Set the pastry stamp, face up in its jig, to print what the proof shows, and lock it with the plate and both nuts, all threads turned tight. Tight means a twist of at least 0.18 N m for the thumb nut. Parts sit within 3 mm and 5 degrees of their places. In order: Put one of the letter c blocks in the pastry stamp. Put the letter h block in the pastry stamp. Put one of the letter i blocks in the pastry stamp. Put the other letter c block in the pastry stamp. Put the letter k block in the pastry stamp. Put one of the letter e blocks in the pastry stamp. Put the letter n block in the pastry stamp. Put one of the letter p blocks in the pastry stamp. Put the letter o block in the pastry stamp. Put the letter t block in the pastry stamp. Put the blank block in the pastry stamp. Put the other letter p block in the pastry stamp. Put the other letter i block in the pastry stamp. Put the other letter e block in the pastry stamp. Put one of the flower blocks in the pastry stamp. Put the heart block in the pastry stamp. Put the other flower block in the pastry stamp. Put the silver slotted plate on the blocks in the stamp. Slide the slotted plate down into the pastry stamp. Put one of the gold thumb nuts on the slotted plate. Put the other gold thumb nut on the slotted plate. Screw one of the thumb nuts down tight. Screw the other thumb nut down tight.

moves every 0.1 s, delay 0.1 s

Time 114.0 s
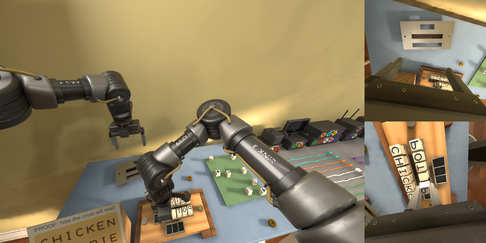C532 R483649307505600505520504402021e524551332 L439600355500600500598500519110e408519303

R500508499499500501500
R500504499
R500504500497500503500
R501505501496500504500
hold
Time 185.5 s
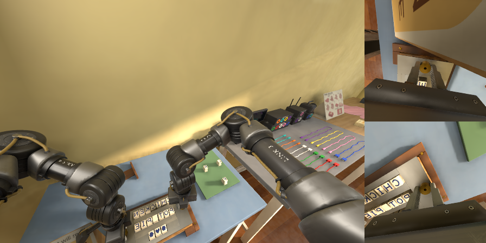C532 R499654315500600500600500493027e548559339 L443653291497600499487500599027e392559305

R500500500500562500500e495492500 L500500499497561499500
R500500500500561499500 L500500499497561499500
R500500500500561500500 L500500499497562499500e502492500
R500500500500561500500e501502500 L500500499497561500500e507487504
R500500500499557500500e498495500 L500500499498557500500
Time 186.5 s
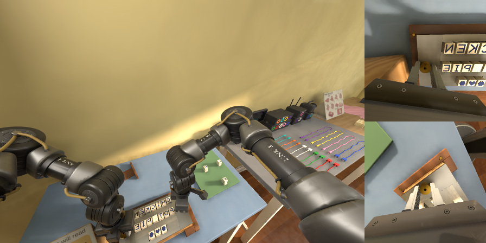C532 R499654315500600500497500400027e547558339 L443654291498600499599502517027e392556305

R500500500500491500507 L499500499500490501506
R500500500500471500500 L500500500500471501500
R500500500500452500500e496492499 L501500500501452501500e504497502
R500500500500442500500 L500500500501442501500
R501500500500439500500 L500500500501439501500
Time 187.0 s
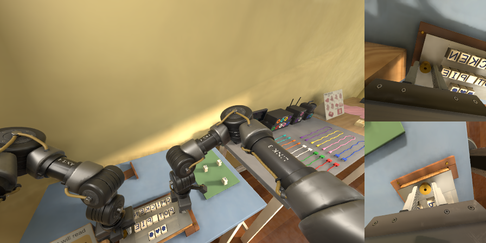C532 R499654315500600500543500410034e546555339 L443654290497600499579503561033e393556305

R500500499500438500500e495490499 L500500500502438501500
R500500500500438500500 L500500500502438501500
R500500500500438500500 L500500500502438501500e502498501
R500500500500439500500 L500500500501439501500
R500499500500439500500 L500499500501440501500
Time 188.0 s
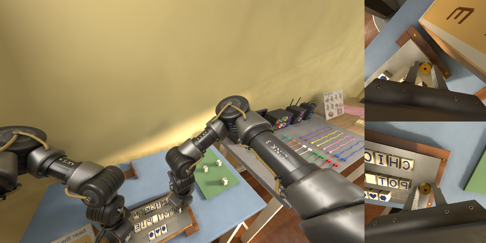C532 R499654315500600500548500588034e542547338 L443654290498600499404498530033e393556306

R500500500500439500500e493490497 L500500501502439501500
R500500500500443500500 L500500499502443501500
R500499500500463500500 L500500499501464501500
R500499500500485500500 L500500500500485500500
hold
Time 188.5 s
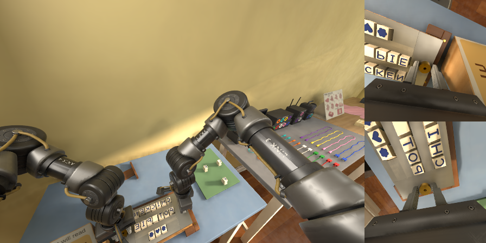C532 R499654315500600500464500593034e540544337 L443654291498600499416497446033e393556306

hold
hold
hold
R501500499500503500466 L500499499500503500467
R501500499500510500500 L501499499500510500500e504496502
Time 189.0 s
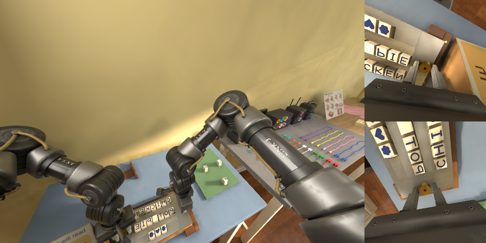C532 R499654315500600500465500594034e539544337 L443654291498600498415497447033e393556305

R500500500500529500500 L501500500500529500500
R500500500500548500500 L499500500499548500500
R500500500500558500500e505507502 L500500500498558499500
R500500500500560500500 L500500500498560499500
R500500500500561500500 L500500500498561499500e501500501
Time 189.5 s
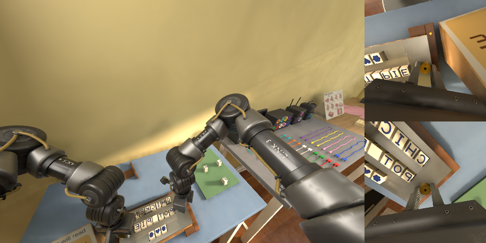C532 R499654315500600500543500590026e542547338 L443654291498600499403498524025e393556306

R500500500500561500500 L500500500498561499500
R500500500500561500500e503508501 L500500500498561499500
R500500500500561500500 L500500500498561499500
R500500500500561500500 L500500499498561499500e500499500
R500500500500561500500 L500500499497561499500
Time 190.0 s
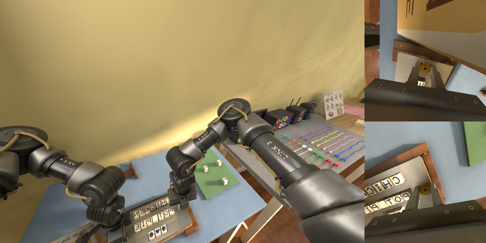C532 R499654315500600500600500504026e544552339 L443654291497600500476500597025e394556306

R500500500500561500500e503506501 L500500499497561499500
R500500500500561500500 L500501499497561499500
R500500500500561500500 L500501499497561499500
R500500500500562500500 L500501499497562500500e500501501
R500500500500562500500 L500501499497562500500
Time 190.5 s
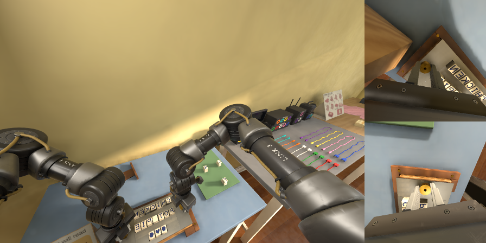C532 R499655315500600500550500413026e546557339 L443654291498600500575502566025e393557305

R500500500500557500500e502506501 L500501499497557500500
R500500500500537500500 L500501499497537501500
R500500500500515500500 L500500499498515501500
hold
hold
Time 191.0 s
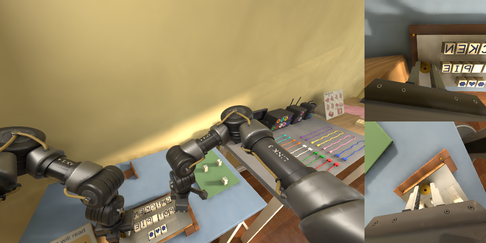C532 R499653315500600500497500400026e547557339 L443653291498600500599502517025e392556305

R500500500500497500510 L500500499499497501510
R500500500500491500507 L500500499499491501508
R500500500500472500500 L500500499500471501500
R500500500500452500500e497493500 L500500500501451501500e502498502
R500500500500441500500 L499500500501441501500
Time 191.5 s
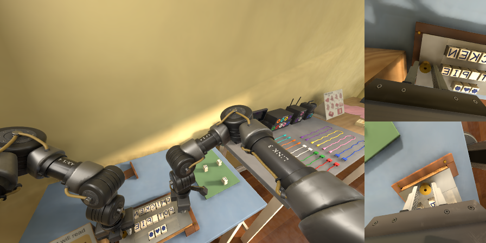C532 R499654315500600500533500406033e546556339 L443654290497600499585503552033e393556305

R500500500500438500500 L500500500501439501500
R500500499500438500500e496491499 L500500499502439501500e501498501
R500500500500438500500 L500500499502439501500
R500500500500439500500 L500500500502439501500
R500500500500439500500e497492499 L501500500502439501500e501499501
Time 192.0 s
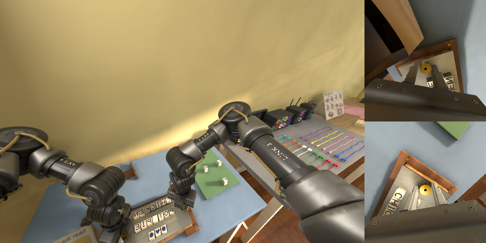C532 R499655315500600500599500487033e544553339 L442655290497600498493501600033e393557306

R500499499500439500500 L500500500502439501500
R500499500500439500500e494489498 L500500500502439500500
R500500500500439500500 L500499500502439500500
R500500500500439500500 L500499500501439501500e501498501
R500500499500439500500 L500500500501438501500
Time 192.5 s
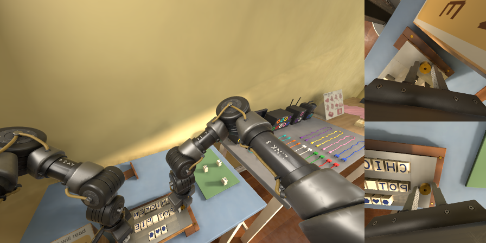C532 R499654315500600500558499582033e542548338 L443654290498600498408499540033e393556306

R500500500500439500500e495490498 L500500500502438501500e502496502
R500500501500438500500 L500500500502438501500
R500500500500442500500 L500500500501443501500
R500500499500463500500 L500500500501463500500
R500499500500485500500
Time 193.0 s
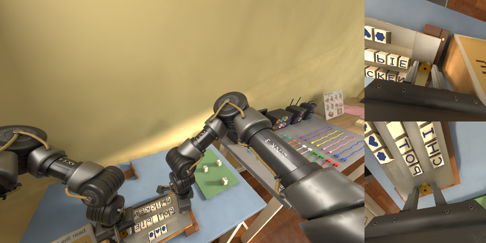C532 R499654315500600501466499594033e539544337 L443654291498600499415498447033e393556306

L500500500500498500500
hold
R501500500500501500467 L501500500500501500467
R500500500500503500500 L501500499500503500500
R500500500500509500500 L500500499500509500500
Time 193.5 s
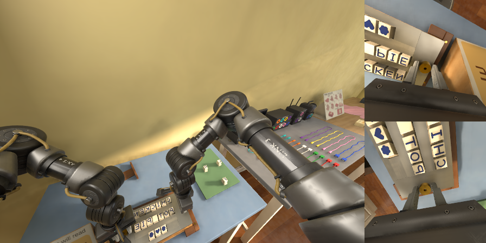C532 R499654315500600501465500594031e539544337 L443654290498600499415498447033e393556306

R500500500500528500500e502502501 L500500500499528500500
R500500500500548500500 L500500500499548500500
R500500500500559500500 L500500500498559499500e501499501
R500500500500561500500 L500500500498561499500
R500500500500561500500e505507502 L500500500498561499500
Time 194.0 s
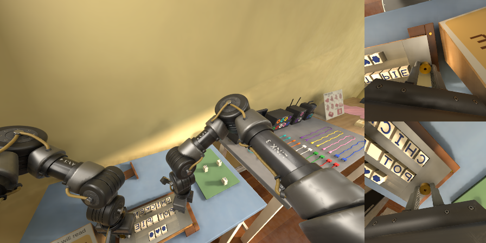C532 R499654315500600500543500590026e541547338 L443654290498600498403498524027e393556306

R500500500500561500500 L500500500499561499500
R500500500500562500500 L501500500498562499500
R500500500500562500500e505507502 L501500500498561499500e501500500
R500500500500561500500 L501500500498561499500
R500500500500562500500 L501500499498562498500
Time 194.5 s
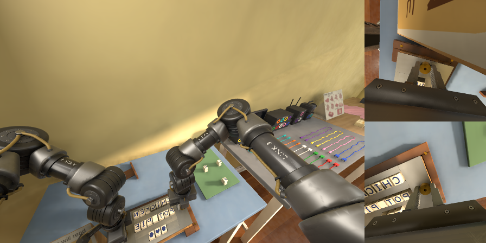C532 R499655315501600500600499504026e544552339 L443655291497600499475500597027e394557306

R500500500500562500500e505510501 L501500499497562499500
R500500500500561500500 L501500499497561499500e499500500
R500500499500561500500 L501500499497561499500
R500500499500561500500e503506501 L501500499497561499500
R499501499500561500500 L501500499497561500500
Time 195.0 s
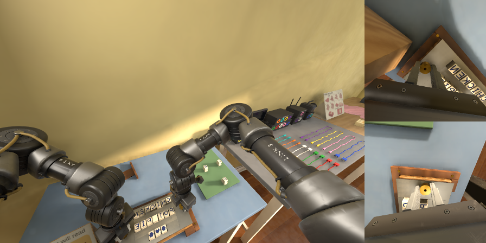C532 R499654315500600500550500413025e546556339 L443654291498600500575502566027e393557305

R499501499500558500500 L501500499497558500500e502498502
R499500500500536500500 L500500498497536500500
R499500500500515500500 L500500498498515501500
hold
hold
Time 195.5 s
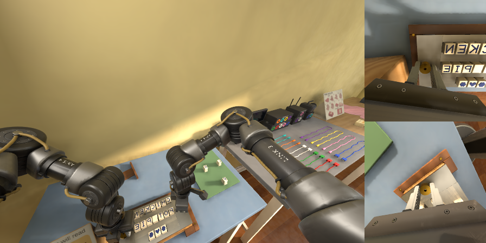C532 R499654315500600500496500400025e547558339 L443654291498600500599502517027e393556305

R499500500500497500510 L500500499499496501510
R499500500500490500508 L500500499499490501506
R499500500500471500500 L500500499500471501500
R500500500500451500500e497493500 L500499499500451502500
R501500500500441500500 L500499499501441501500
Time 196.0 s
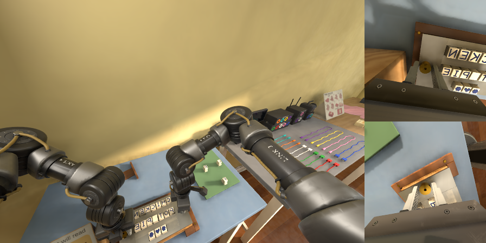C532 R499654315500600500534500406033e547557339 L443654290497600499585503553033e393557306

R501500500500439500500e497490500 L500500500502439501500
R500500499500439500500 L500500500501439501500
R500500500500438500500 L500500500501439501500e502497502
R500500500500439500500 L500500499502439501500
R501499500500438500500e496488499 L500499500502438501500
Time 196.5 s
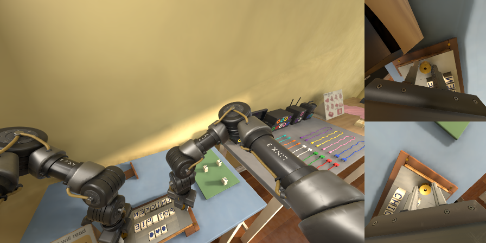C532 R499654315501600500599499487033e545553339 L443654290497600498493501600033e394556306

R500499499500439501500 L500499500502439501500
R500500500500440500500 L500500500502439501500
R500500500500439500500e495492498 L500500499501438501500e500498501
R500500500500439500500 L500500500501439501500
R500499500500439500500 L500500500502439501500
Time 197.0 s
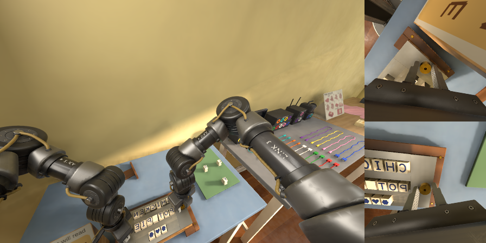C532 R499654315500600500558500582033e542548338 L443654290498600498408498540033e393555306

R500500500500439500500e494489498 L500500500502439501500
R500499500500439501500 L500499500502439501500
R500500500500442500500 L500499500502443501500e502498501
R500500500500463500500 L500500500501463500500
R500500500500486500500
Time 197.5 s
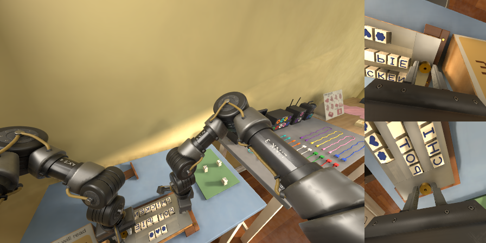C532 R499655315500600500466500594033e539545337 L443655291498600499415498448033e393557306

hold
R500500500500500500500
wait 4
L501500500
hold
hold
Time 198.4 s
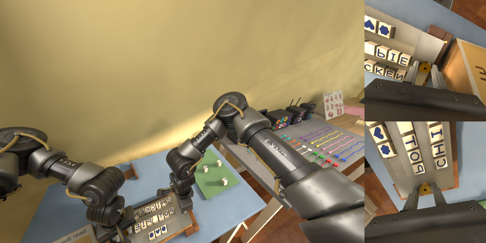C532 R499655315500600500464500593033e539545337 L443655291498600499416498446033e393557306

hold
R500499500500503500467 L500500499500502500467
R499499500500509500500 L500500499500509500500
R499500500500528500500 L500500500499529500500
R500500500500548500500 L500500500499548500500e502499501
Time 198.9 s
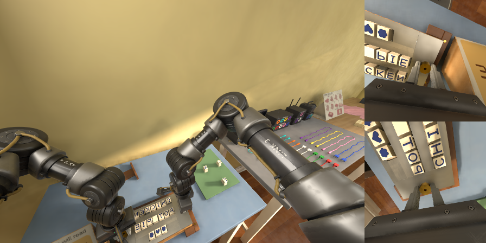C532 R499655315500600500480500598027e540545337 L443655290498600499408498462025e393557306

R500500500500560500500 L500500500498559500500
R500500500500562500500e506509502 L501500500498561500500
R500500500500562500500 L501500500498562499500
R500500500500561500500e503507501 L501500500498562499500e500500501
R500500500500562500500 L501500500498562499500
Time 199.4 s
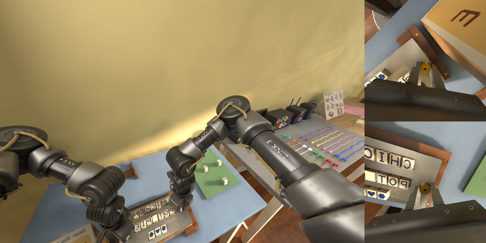C532 R499654315500600500577500564027e543549338 L443654290497600499422498563025e394556306

R500500500500561500500 L501500500498561499500
R500500500500561500500e504508501 L502500500497561499500e500499500
R500500500500561500500 L502500500497561499500
R500500500500561500500 L502500500497561498500
R500500500500561500500e504508501 L502500499497561498500e496501500
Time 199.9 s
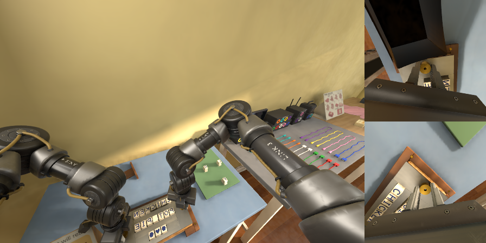C532 R499654315500600500592500461027e545554339 L443654291497600500519501598025e394556306

R500500500500561500500 L502500499497561499500
R500500500500561500500 L501500499497561499500
R500500500500561500500e503506500 L501500499496561500500e499501501
R500500499500557500500 L501500499497556500500
R500500499500537500500 L501500499498536500500
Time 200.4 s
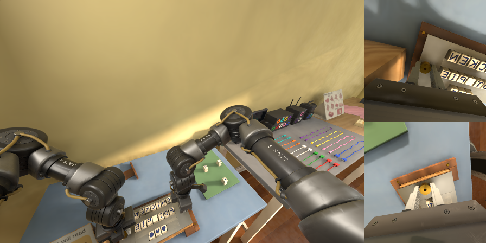C532 R499654315500600500510500400027e547557339 L443654291498600500595502530025e393557305

L501500499498515500500
hold
hold
R500500500500497500510 L501500499499497501510
R500500500500491500506 L501500499499490501508
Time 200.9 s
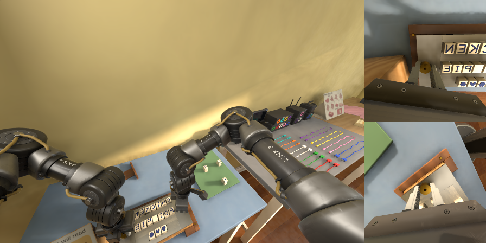C532 R499654315500600500498500400027e547558339 L443654291498600499598502518025e393557305

R500500500500471500500 L501500499500471501500e504497502
R500500500500451500500 L500500499501451501500
R500500500500442500500 L500499500501441501500
R500500500500439500500e495490499 L500500499501438501500e501499501
R500499499500438500500 L499500500501439501500
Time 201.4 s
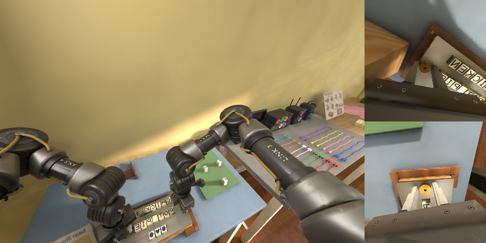C532 R499655315500600500570500429033e546555339 L443655290497600498555503583033e393557306

R501499499500438500500 L500500500502439501500
R500500499500438500500 L500499500502438501500e501498501
R500500500500439500500 L500500499502439501500
R500499500500439500500e496489499 L500500500501438501500
R500499500500440500500 L500500500501439501500
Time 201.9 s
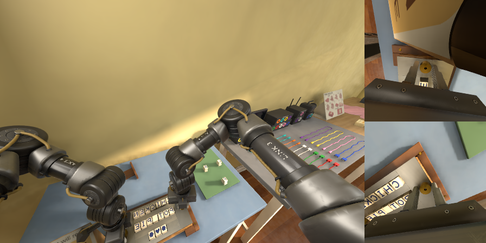C532 R499654315500600500596500529033e543550338 L443654290497600498452500588033e393556306

R500500500500438500500 L500499500502438501500
R500500500500438501500e495490498 L500499500502439501500e501497500
R500500500500439501500 L500500500502439501500
R500500500500439500500 L500500500502439501500
R500500500500438500500e498497499 L500500499502438501500e501499500
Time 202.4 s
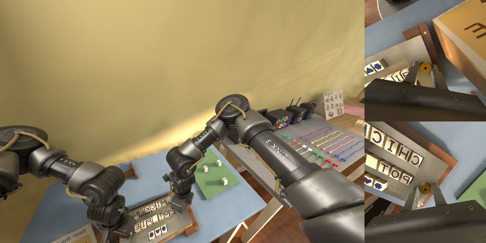C532 R499654315500600500518500598033e540546337 L443654290498600499400498497033e393556306

R500499500500443500500e496491498 L500499500501443501500
R500499500500463500500 L500500500501463501500
R500499500500485500500 L501500500500485500500
hold
L500500500500500500500
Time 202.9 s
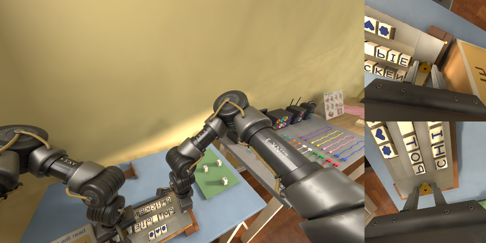C532 R499654315500600500463500593033e539544337 L443654290498600498416497445033e394555306

hold
hold
R500500500500503500467 L500499500500503500467
R500500500500510500500 L500499500500509500500
R500500500500529500500 L500500500499529499500
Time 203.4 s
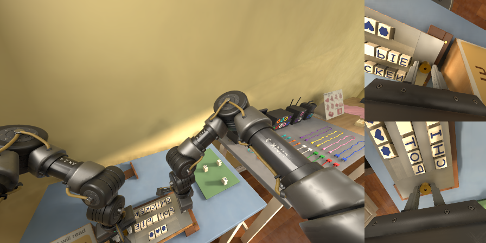C532 R499654315500600500469500595026e540544337 L443654290497600499413497450027e394555306

R500500500500548500500e504506502 L500500500499549499500
R500500500500558500500 L500500500499559499500
R500500500500560500500 L500500500499560499500e501499501
R500500499500561500500 L500500500498561499500
R500500499500561500500e503508501 L500500500498561499500
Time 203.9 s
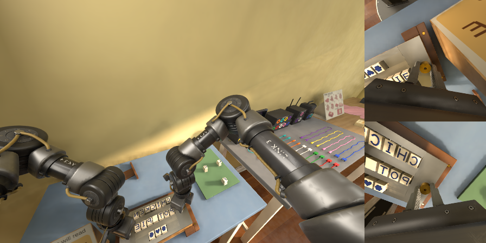C532 R499654315500600500561500579025e542548338 L443654290497600499410498544027e394555306

R500500499500562500500 L500500500498561499500
R500500499500561500500 L501500500498560499500
R500500499500561500500e503507501 L501500500498561499500e500501500
R500500499500561500500 L501500500498562498500
R500500499500561500500 L501500500497562498500e498499500
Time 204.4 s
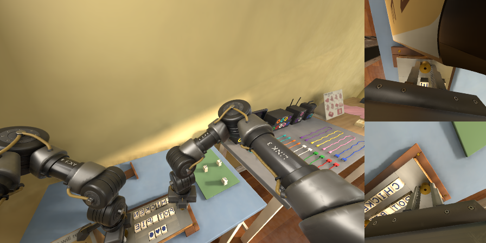C532 R499654315500600500598500482025e544553339 L443655291497600499498500600027e394557306

R500500499500561500500 L501500500497561499500
R499500499500561500500 L501500499497560499500
R499500499500562500500e502507501 L501500499497562499500
R499500499500561500500 L501499499497561500500
R499500500500557500500 L500499499498557500500e501499501
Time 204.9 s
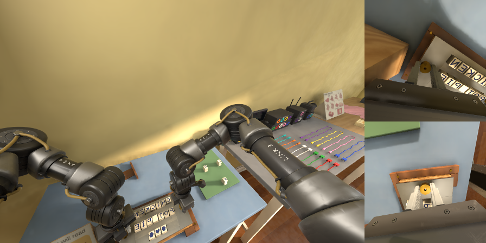C532 R499654315500600500530500405025e547557339 L443654291498600500587502548027e393557305

R499500500500537500500 L500499499498537500500
R499500500500515500500 L500499499498515500500
hold
hold
R499500500500497501510 L500499499500497501510
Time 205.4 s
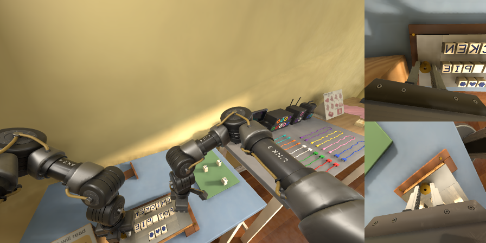C532 R499654315500600500497500400025e547558339 L443654291498600499598502517027e392557305

R499500500500491501508 L500499499500491501506
R499500500500471500500 L500499499500472501500
R500500500500451500500e496493499 L500500500501452501500e503497502
R500500500500441500500 L500500500501441501500
R501500500500439500500 L500500500501439501500
